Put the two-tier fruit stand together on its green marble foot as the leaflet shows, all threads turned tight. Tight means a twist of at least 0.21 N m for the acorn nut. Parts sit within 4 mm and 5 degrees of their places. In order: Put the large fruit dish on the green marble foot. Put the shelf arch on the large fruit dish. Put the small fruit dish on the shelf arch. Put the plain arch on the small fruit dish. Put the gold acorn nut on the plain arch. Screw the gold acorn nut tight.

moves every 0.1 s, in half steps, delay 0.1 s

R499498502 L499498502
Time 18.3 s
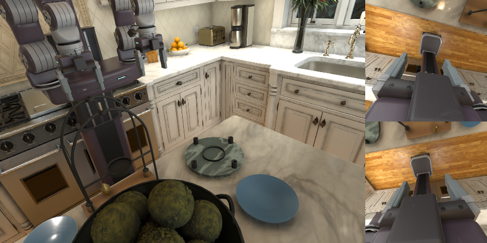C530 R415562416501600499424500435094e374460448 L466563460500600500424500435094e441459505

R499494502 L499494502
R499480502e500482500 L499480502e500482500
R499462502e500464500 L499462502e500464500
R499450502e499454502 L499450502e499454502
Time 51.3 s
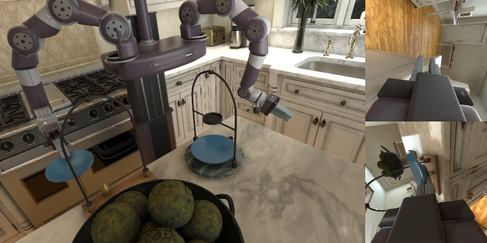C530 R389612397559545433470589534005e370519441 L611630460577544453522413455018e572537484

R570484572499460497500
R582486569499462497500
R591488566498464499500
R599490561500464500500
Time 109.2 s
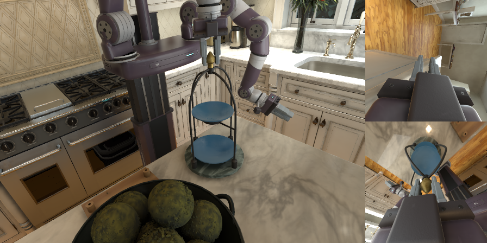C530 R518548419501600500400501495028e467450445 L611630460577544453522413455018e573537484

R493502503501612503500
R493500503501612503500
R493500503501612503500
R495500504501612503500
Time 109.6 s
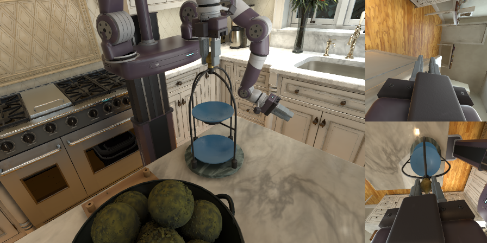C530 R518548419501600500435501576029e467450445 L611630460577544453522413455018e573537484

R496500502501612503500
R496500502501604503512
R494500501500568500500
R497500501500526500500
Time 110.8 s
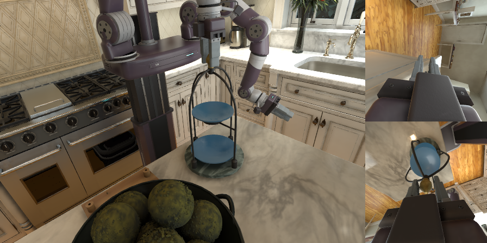C530 R518548419500600500451500587041e467451445 L611630460577544453522413455018e573537484

R496498500500388500500
R497498501501388498500
R497498501501388498500
R497498501500388500500
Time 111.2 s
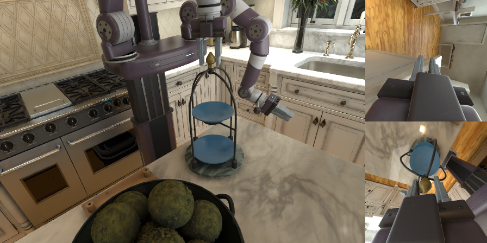C530 R518548419500600500403500523041e467451445 L611630460577544453522413455018e573537484

R496498500500386500500
R497500501500388500500
R497500501501388498500
R497498501501388498500
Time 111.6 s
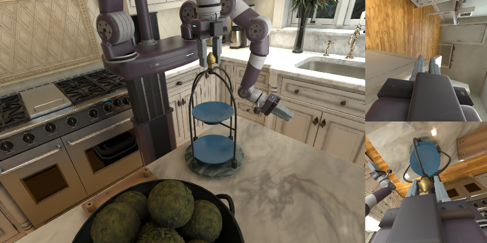C530 R517548419500600500417500444041e467451445 L611630460577544453522413455018e573537484

R496498500500388500500
R496498502500388500500
R496498502500388500500
R497498501500394500500
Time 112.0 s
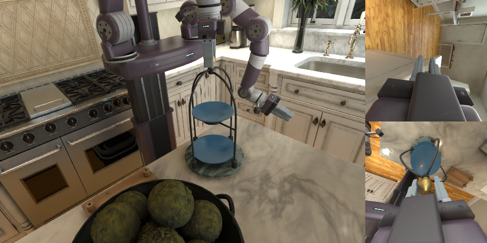C530 R517548419500600500484500401041e467451445 L611630460577544453522413455018e573537484

R497500501500434500500
R497500501500476500500
hold
R496498500500500500460
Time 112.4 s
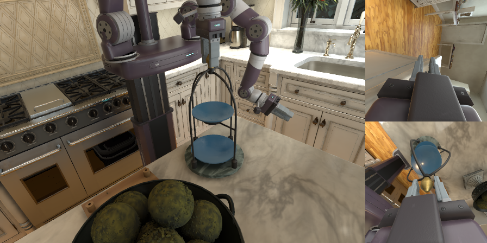C530 R518548419500600500534500406040e468451445 L611630460577544453522413455018e573537484

hold
hold
R496498502
hold
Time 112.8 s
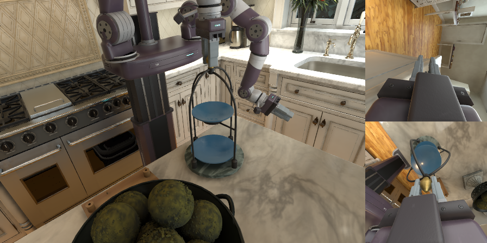C530 R518548419500600500534500406028e468451445 L611630460577544453522414455018e573537484

hold
R496498502500546500500
R496498502500592500500
R496498502500612500500
R494498501500612500500
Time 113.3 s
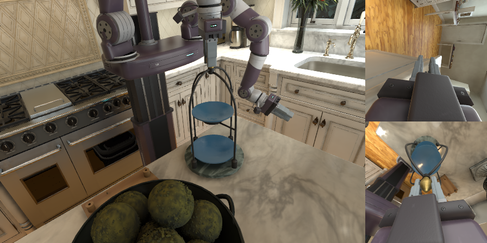C530 R518548419500600500502500400028e467451445 L611630460577544453522413455018e573537484

R496498500499612502500
R496498500499612502500
R497498501499612502500
R496498500499612502500
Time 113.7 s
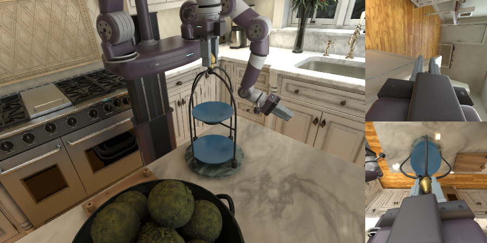C530 R518548419501600501429501430028e467451445 L611630460577544453522413455018e573537484

R496498500499612502500
R494498498499612502500
R493498500498612503500
R493498500498612503500
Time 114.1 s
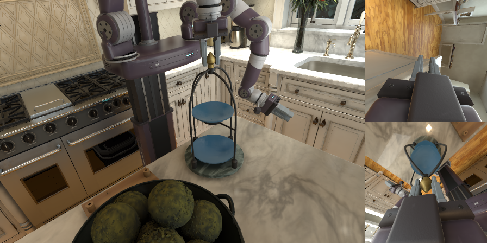C530 R518548420501600501400501495028e467451445 L611630460577544453522413455018e573537484

R493500500499612502500
R493500500501612503500
R493500500501612503500
R493500500501608503500
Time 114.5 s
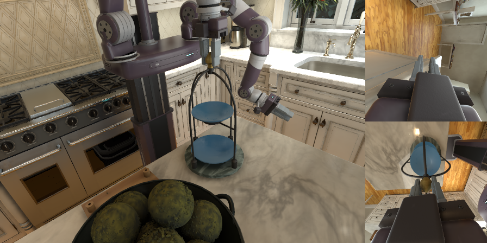C530 R518548420501600500435501576028e467451445 L611630460577544453522413455018e573537484

R493500500501584503500
R496498500500466500500
hold
R497498501
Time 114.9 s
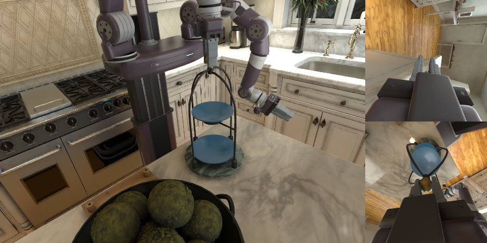C530 R518548419500600500468500595029e467451445 L611630460577544453522413455018e573537484

hold
hold
R496498502499506497500
R494498501499516497500
R494498501500522500500
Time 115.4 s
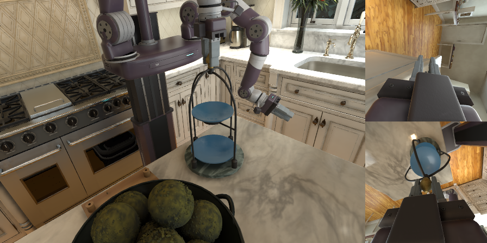C530 R518548419501600500458500591028e467451445 L611630460577544453522413455018e573537484

R494498501500522500500
R494498501500522500500
R494498501500520500500
R494498501500514500500
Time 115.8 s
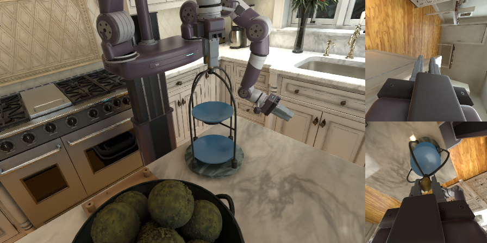C530 R518548419501600500471500596028e467451445 L611630460577544453522413455018e573537484

hold
hold
R494498501500502500540
R494498501500502500540
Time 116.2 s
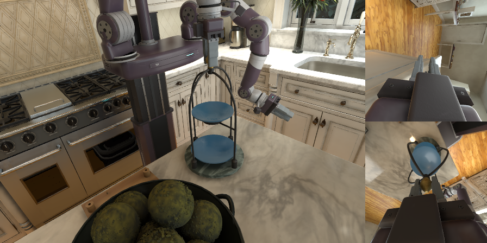C530 R518548419501600500476500597028e467451445 L611630460577544453522413455018e573537484

R497498501500502500533
R497498501
hold
hold
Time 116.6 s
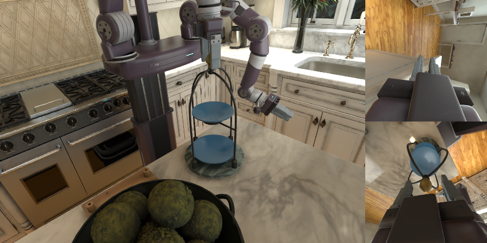C530 R518548419501600500477500597076e467451445 L611630460577544453522413455018e573537484

hold
hold
R498482499497498493500
R501464498493498488500
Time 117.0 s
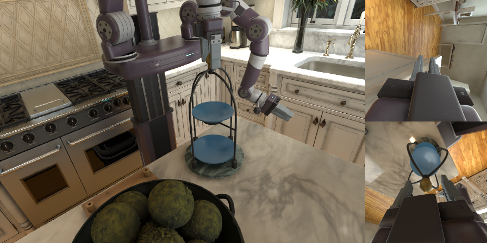C530 R518548419501600500477500597076e467451445 L611630460577544453522413455018e573537484

R501446498490498482500
R501440498490500482500
R495450492491502485500
R486468484495506490500
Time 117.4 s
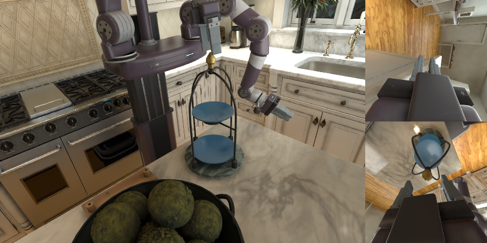C530 R519537419513599493477510597076e459447449 L611630460577544453522413455018e573537484

R473484468499512494500
R458494454500518500500
R444496440500526500500
R432496428500532500500
